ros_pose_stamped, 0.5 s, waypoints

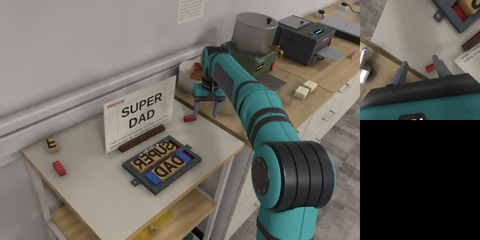R 706 -454 84, 0 0 -100, 55 83 0, 63. Camera 149 295 759, 53 -59 -61, -68 -73 11
pose: {position: {x: 0.7056, y: -0.4541, z: 0.0839}, orientation: {x: -0.289, y: -0.957, z: 0.001, w: 0.002}}
gripper: {position: 0.0628}

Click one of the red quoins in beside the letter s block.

pose: {position: {x: 0.7808, y: -0.4645, z: 0.0559}, orientation: {x: -0.152, y: -0.988, z: 0.002, w: 0.001}}
